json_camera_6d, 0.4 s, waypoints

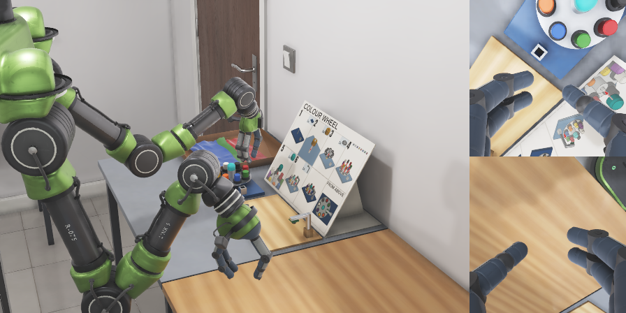R 20 235 1350, 11 90 42, -92 -7 39, 40, tips 0 -29 145, 12 27 146, -12 28 147. L 48 -3 2063, -2 92 39, 54 -32 78, 29, tips 0 23 146, 12 -22 147, -12 -22 147. Base. Camera 972, -2 -92 -40
{"right": {"position": [0.020, 0.235, 1.350], "rotation": [-0.378, 0.432, -0.819, -0.919, -0.073, 0.387], "gripper": 0.040, "thumb": [0.000, -0.029, 0.145], "index": [0.012, 0.027, 0.146], "middle": [-0.012, 0.028, 0.147]}, "left": {"position": [0.048, -0.003, 2.063], "rotation": [-0.843, -0.221, 0.491, 0.538, -0.319, 0.780], "gripper": 0.029, "thumb": [0.000, 0.023, 0.146], "index": [0.012, -0.022, 0.147], "middle": [-0.012, -0.022, 0.147]}, "base": [0.000, 0.000, 0.000]}

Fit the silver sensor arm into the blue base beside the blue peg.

{"right": {"position": [0.021, 0.239, 1.346], "rotation": [-0.379, 0.436, -0.816, -0.919, -0.076, 0.386], "gripper": 0.039, "thumb": [0.000, -0.029, 0.145], "index": [0.012, 0.027, 0.146], "middle": [-0.012, 0.027, 0.147]}, "left": {"position": [0.049, -0.004, 2.058], "rotation": [-0.843, -0.227, 0.488, 0.538, -0.325, 0.778], "gripper": 0.029, "thumb": [0.000, 0.023, 0.146], "index": [0.012, -0.022, 0.147], "middle": [-0.012, -0.022, 0.147]}, "base": [0.002, -0.055, -0.067]}
